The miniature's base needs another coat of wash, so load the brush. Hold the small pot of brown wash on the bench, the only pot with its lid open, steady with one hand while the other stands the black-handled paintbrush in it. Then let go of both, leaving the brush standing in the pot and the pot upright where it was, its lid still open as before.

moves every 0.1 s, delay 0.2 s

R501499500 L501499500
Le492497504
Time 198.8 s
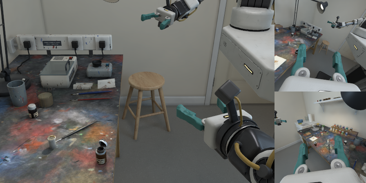C529 R514560487436507423424480561072e614516536 L530566357470507595595495531072e586497326

Le480493510
R500500500 L500500501e471490516
Le468491518
Le468493519
Le469495520
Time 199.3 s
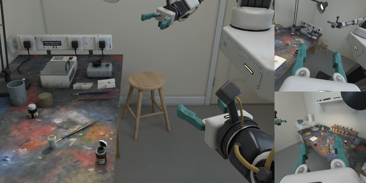C529 R514560487436507423424480561072e614516536 L530566357470507595595495531072e580494329

R501500500500500500460 L501500500500500500480e470498520
R497503498500500500460 L498502503e479501513
R492509494500500500464 L494507507e488504505
R482520488502501497500 L486516516499497499500e491508500
R472532482505502494500 L478526524497494498500
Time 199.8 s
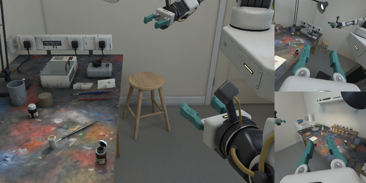C529 R513561487436507423424480561032e614516536 L530567357470507595595495531052e566492338

R464541477508504488500 L470534530494487495500
R461547475512506483500 L466538532491481493500
R461548475515507480500 L465540533489476491500
R462549476517507478500 L467541533488474490500e484505512
R469541480515507481500 L475536528490478490500e466505536
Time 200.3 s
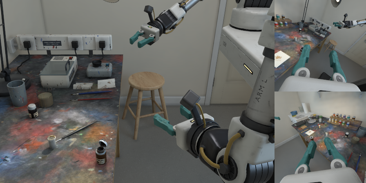C529 R497579477436527428424486563022e596524539 L516581370453517587587492548052e559497339

R477531485512506485500 L482527520492483492500e453505561
R483523490509505489500 L485520514492486495500e457506568
R485521491508504490500 L486517513493487496500e472507554
R484523489508504489500 L485519515493486496500e481510544
R478533484511505484500 L480528519492482494500e483512547
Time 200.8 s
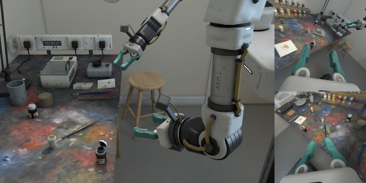C529 R484597468441556442427493568022e569520533 L505596381433535566567491574052e543500358

R472544481514506481500 L474537524490478492500e484517554
R467548480515506481500 L472543526490477491500e487522558
R466547480514506483500 L474544527490479492500e492526564
R468541480511505488500 L478541525493484494500e497531562
R473538481507503493500 L482537523495490497500e501534554
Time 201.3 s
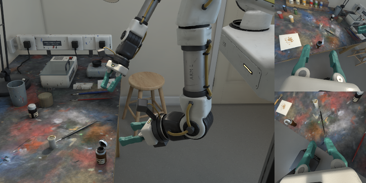C529 R471617460457580459431500573022e541513506 L493613392422551537541496591052e535507382

R481531486504502497500 L487528518497494499500e503532541
R489522491 L492518512e505522530
R495511496 L497509506e504512518
hold
hold
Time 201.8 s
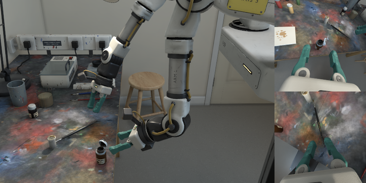C529 R460633453464587467434501575022e530526475 L485628400421556524529500596052e535522405

hold
R501499500
hold
L501499500
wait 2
R500503499 L499503500
R498508498 L495510501e500513504
R496517496500499500500 L490519503e503525513
